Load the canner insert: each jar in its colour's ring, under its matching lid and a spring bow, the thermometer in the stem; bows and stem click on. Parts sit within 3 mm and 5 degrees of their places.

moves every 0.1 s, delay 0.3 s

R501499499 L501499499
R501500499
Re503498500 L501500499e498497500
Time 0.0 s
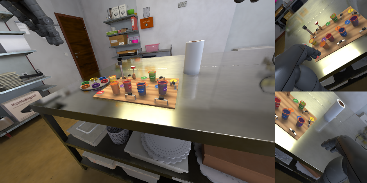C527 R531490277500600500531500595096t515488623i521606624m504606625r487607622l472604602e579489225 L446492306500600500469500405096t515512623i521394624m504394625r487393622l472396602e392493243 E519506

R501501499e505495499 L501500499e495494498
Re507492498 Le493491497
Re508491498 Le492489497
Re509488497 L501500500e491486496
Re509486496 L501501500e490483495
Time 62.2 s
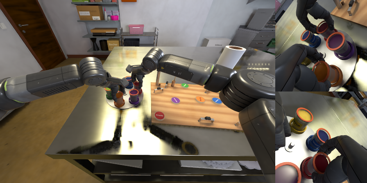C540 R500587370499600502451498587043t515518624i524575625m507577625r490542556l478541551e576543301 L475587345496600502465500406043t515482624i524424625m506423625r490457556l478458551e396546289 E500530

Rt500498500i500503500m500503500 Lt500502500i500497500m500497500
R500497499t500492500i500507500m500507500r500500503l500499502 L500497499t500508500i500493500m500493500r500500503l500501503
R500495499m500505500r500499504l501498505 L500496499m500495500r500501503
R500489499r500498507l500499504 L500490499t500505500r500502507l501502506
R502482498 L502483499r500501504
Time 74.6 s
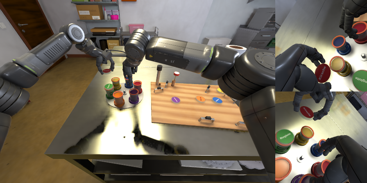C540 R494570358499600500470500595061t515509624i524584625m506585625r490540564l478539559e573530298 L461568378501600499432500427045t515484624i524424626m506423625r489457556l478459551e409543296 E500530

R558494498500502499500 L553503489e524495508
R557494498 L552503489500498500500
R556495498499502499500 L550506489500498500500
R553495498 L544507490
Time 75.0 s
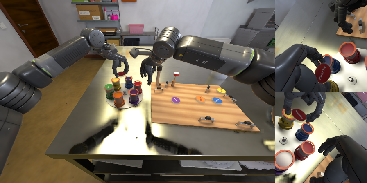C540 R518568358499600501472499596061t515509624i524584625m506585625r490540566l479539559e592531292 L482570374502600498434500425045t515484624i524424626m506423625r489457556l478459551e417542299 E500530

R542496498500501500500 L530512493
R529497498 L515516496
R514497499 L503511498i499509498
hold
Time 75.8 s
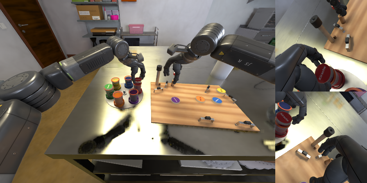C540 R543566357500600500474500597061t515509624i524584625m506585625r490540566l479539559e608534282 L501577370502600498435500424045t515484624i524424625m506423625r489457556l478459551e426544302 E500530

hold
R497499499 L497499499
hold
hold
hold
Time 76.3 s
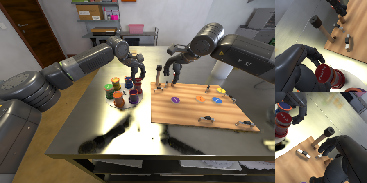C540 R543566357500600500475500597061t515509624i524584625m506585625r490540566l479539559e607534282 L501577370502600498435500424045t515484624i524424625m506423625r489457556l478459551e426544302 E500530

L499501500501499501500
L499504500502499502500
L499506499
L499506499
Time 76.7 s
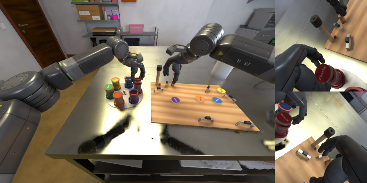C540 R542566357500600500475500597061t515509624i524584625m506585625r490540566l479539559e607534282 L501577370501600498435500424045t515484624i524424625m506423625r489457556l478459551e426544302 E500530

L499506499
L499506499
hold
hold
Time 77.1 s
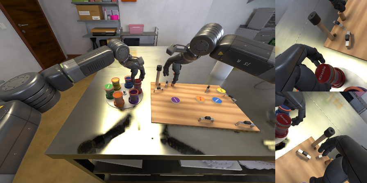C540 R542566357500600500474500597061t515509624i524584625m506585625r490540566l479539559e607534282 L501581370500600500436500423045t515484624i524424625m506423625r489457556l478459551e425546302 E500530

L499499499
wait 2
Lt501491499i499504499m500504499
L499500499t501500500i500501500m500501500
Lt500501500i500499500m500499500
L499499499t500501500i500498500m500498500
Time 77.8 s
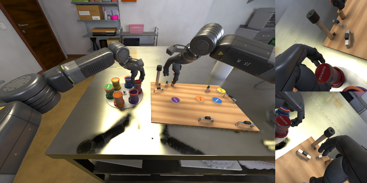C540 R542566357500600500475500597061t515509624i524584625m506585625r490540566l479539559e607534282 L500582370500600500436500423045t515484624i524424625m506423625r489457556l478459551e425546302 E500530

L499498499t500501500i500498500m500497500
R501499499500501500500 L500496499t500502500i500497500m500497500
R509502498500502500500 L500488499t500506500i500494500m500495500r500502503l500501502
R520507496500503499500 L502481497501501500500t500505500r500501503l501502505e503489499
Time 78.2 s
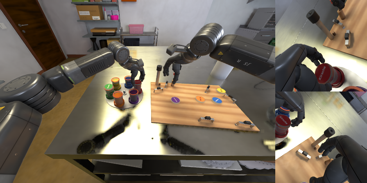C540 R542566357500600500475500597061t515509624i524584625m506585625r490540566l479539559e607534282 L500582370500600500436500423050t515486625i524422625m506420626r489457556l478459551e425546302 E500530

R534512493500505500500 L515481492501505500500t500503500r500502506l500501504e511489501
R544516491500507500500 L531489485500509500500r500500504e520494503
R551519491500508500500 L544501481500512500500r500500502l500500502e527502505
R552519491500508500500 L549510479500513500500r500500502e530506505
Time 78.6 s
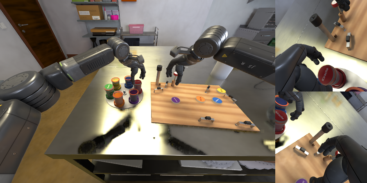C540 R550569356500600500479500598061t515509624i524584625m506585625r490540566l479539559e612536279 L503576369500600500434500425060t515491625i524416625m506416625r490459560l478460555e427543302 E500530

R551519491500508500500 L550515478500514500500l501500502
R551518491500509499500 L550515477500514500500r500500502
R549520491500508499500 L550515477500514500500r500500502l501500502
R545520492500507500500e515509476 L549515478500514500500e539505499
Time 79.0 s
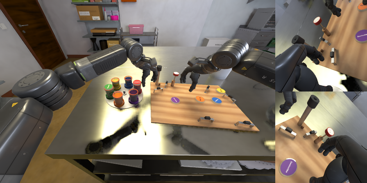C540 R571577353499600500490499600061t515509624i524584625m506585625r490540566l479539559e622542267 L522579361500600500421500438061t515492625i524416625m506416625r490459563l478460557e438545304 E500530

R531521494500505500500 L549515478499514499500e541501497
R515519497500503500500 L546513479500513499500r500501501l500501501e541503496
R503513498 L537511483500511499500
L525508488500508500500
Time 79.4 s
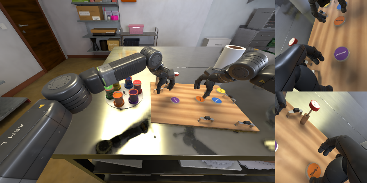C540 R589586350500600500500500600061t515509624i524584625m506585625r490540566l479539559e628546257 L542586353499600499411499455061t515492625i524416625m506416625r490459565l479460559e453547304 E500530

L512503493
R498498499 L504500496
hold
hold
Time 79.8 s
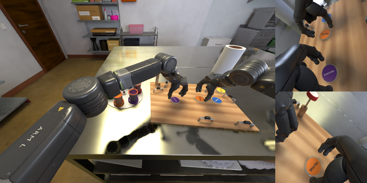C540 R590590350500600500501500600061t515509624i524584625m506585625r490540566l479539559e629547257 L554590347499600499406499466061t515492625i524416625m506416625r490460566l478461560e464549302 E500530

hold
R500506499 L499506499
R500514499 L499513499
R499518499 L498517499
R499515499 L498515499
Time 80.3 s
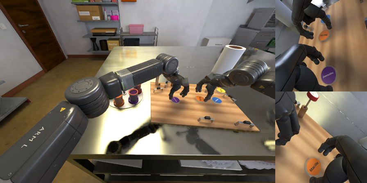C540 R590590350500600500501500600061t515509624i524584625m506585625r490540566l479539559e629548257 L554590347499600499406499466061t515492625i524416625m506416625r490460566l478461560e464550302 E500530

R499509499 L499509499
L499503499
hold
hold
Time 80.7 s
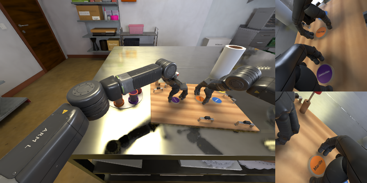C540 R590597350500600500501500600061t515509624i524584625m506585625r490540566l479539559e629550256 L554597347499600499406499466061t515492625i524416625m506416625r490460566l478461560e463553302 E500530

Rt500506500i500494500m500495500 Lt500495500i500506500m500506500
Rt500512500i500488500m500489500 Lt500489500i500512500m500511500
Rt500507500i500493500m500492500 Lt500489500m500511500
Rt500505500i500499500m500499500 Lt500496500i500505500m500505500
Rt501511498i499497499m500498499r500500497l500500498 Li499500500m500501499
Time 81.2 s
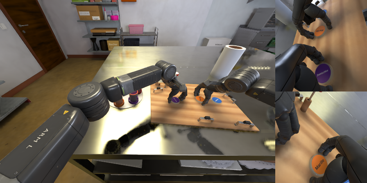C540 R590597350500600500501500600055t515512624i524581625m506582625r490540566l479539559e629550256 L554597348499600499406499466055t515489625i524419625m506419626r490460566l478461560e463553303 E500530

Rt501518497i499493499m500495498l501500497 Lt501489498i499503499m500504498r500500498l501499498
Rt501516497m500493498r500500497 Lt501482497i499506499m500507497r500500497
Rt501516498i499490499m500490499r500500497l501501498 Li499508499m500508498l501499497
Rl501500498 L499493498t501482497i499510499m500511498r500500497
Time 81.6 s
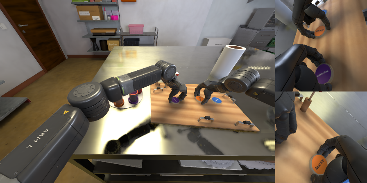C540 R590597350500600500501500600047t515517624i524578625m506579625r490540564l478539558e629550256 L554597348499600499406499466048t515486625i524424625m506423626r490460566l478461560e463553303 E500530

Rm500491498r500500497l500500498 L498484498r500500497l501500498
R498493499t501518497l500500498 L496471499l500500498
R498483499r500501497l500500498 L491459501t500482497r500500497l500500498e497476498
R488472499 L481454502500501500500e489468499
